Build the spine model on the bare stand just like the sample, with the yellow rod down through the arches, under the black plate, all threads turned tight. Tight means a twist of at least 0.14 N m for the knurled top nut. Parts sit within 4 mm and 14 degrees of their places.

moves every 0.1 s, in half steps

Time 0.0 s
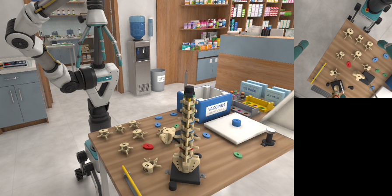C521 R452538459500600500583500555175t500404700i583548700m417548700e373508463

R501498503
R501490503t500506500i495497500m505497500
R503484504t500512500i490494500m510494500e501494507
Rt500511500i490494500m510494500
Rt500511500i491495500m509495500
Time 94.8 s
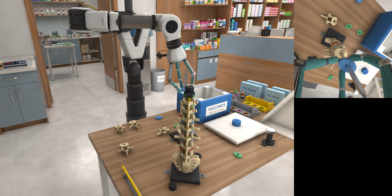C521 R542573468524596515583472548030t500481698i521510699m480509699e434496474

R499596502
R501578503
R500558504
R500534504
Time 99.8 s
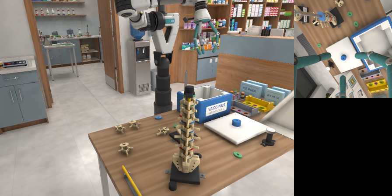C521 R575538507513597478552513585064t500461700i533519699m467519699e475479525

hold
hold
hold
hold
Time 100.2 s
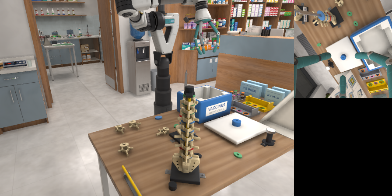C521 R576538508512597478552513585064t500461700i533519699m467519699e476479525

hold
hold
R479516503t500501500
R454536502t500505499i495496499m506497499
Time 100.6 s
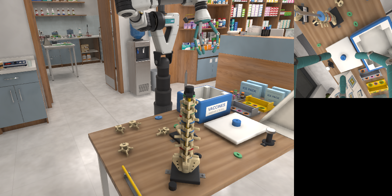C521 R575538508512597478552513585064t500462700i533519699m467519699e475479525

R424562501500498500500t500502500i499499500m502499500
R403578498t500503500i497498500m503498500
R390590498t500499501i501501501m499501501
R387592499500496500500
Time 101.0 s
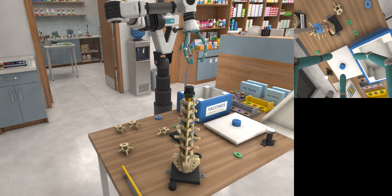C521 R559552507513597478551513585058t500464700i531518699m470518699e461487528

R385594500t500499500
R386594501
R386594501502498501500
R386594501
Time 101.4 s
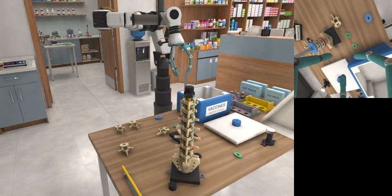C521 R541567506513597479549512586059t500464700i531518700m469518700e443496535

R385596500500496500500
R385596500
R385596500499496502500
R385594498
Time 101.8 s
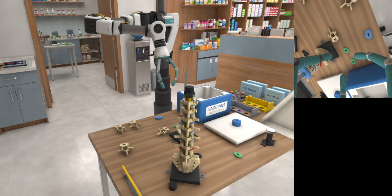C521 R523583505514597479548512587059t500464700i531518700m469518700e428502547

R385594498
R385594500500498500500
R385594500
R385594500500496500500
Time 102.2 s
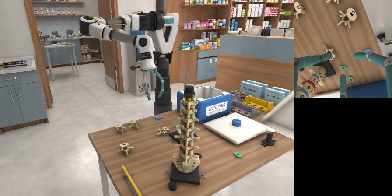C521 R504598504514597480547512588059t500464700i531518700m469518700e417504559

R385594498
R385596498
R387596499499498502500
R396596499
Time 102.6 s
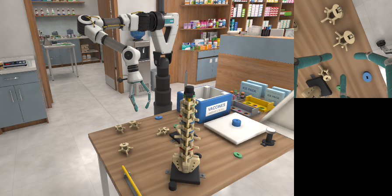C521 R486614503514597480545512588059t500464700i531518700m469518700e411503567

R422590500
R450578503500498500500
R476552504
hold
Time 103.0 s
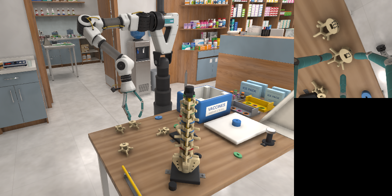C521 R478625503514597480544512589059t500464700i531518700m469518700e411503568

hold
hold
hold
hold
R499512502t500505500i496497500m504497500
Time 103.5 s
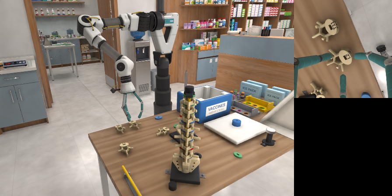C521 R478627503514597480544512589059t500464700i531518700m469518700e411503567

R498528499
R498540499499500502500t500505500i496498500m504497500
R497542501t500505500i495498500m505498500
R499536502t500505500i495498500m505498500
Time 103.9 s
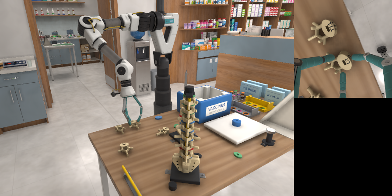C521 R477632503513597480544512589046t500471700i526515700m474515700e413504564

R501526503t500505500i496497500m505498500
Rt500505500i496497500m504497500
R501506503t500505500i496497500m504497500
Rt500502499i498499499m502498499
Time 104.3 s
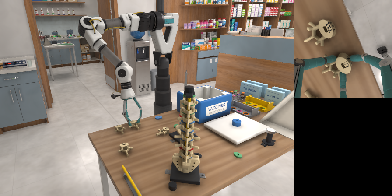C521 R477636503513597480544512589036t500476700i522512700m479513700e414505563

Rt500506498i493496498m508495498
Rt500507498i491495498m510494497
Ri492496498
Rm509495497
R501494503
R501470503
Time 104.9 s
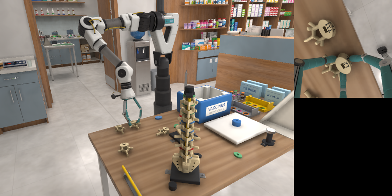C521 R477635503513597480544512589035t500477699i521512699m480512699e414505563

R503440504
R512404499
R520382496
R534368490500502500500
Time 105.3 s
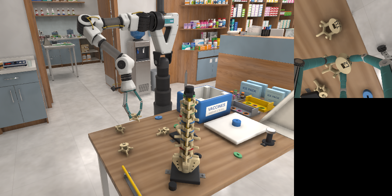C521 R478624502513597480544513589035t500477699i521512699m480513699e411502568

R543362485m508494498e486492520
R552360480502504501500e497500507
R558360477
R564362473
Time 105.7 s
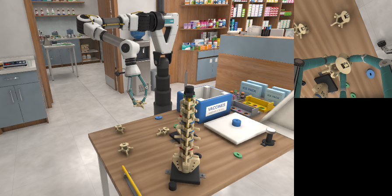C521 R487600498513597480546512588035t500477699i521512699m479512700e410501569

R569366471502502501500
R576370468502504501500
R581374466
R587380462502504501500
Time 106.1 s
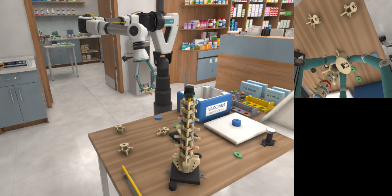C521 R499579493512597480548512587035t500477699i521512699m479512700e415502562

R591384459
R597388456502504501500
R600394453e581482415
R605398453
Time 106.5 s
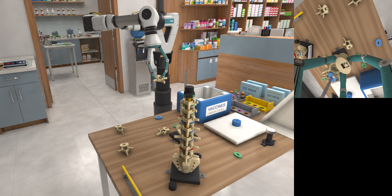C521 R514562485511598481549511586035t500477699i521512699m479512700e426501548

R607400452499504502500
R607404452
R608404450500504500500e608464432
R607406452500504500500
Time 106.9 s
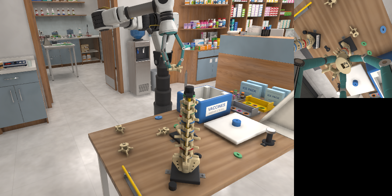C521 R529549478511598481550511586035t500477699i521512699m479512700e443496535

R602410454
R587436462
R565468471
R538490485
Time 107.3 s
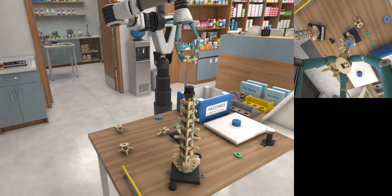C521 R545539470510598482552511585035t500477699i521512699m479512700e459491528

R519496493498502499500
hold
hold
hold
hold
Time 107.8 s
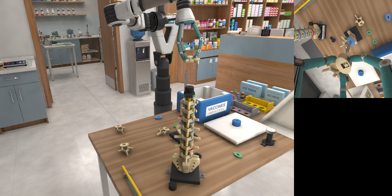C521 R546539469510598481552511585035t500477699i521512699m479512700e461491527

R494516504498498499500
R490534502495496496500
R488548501
R493550501
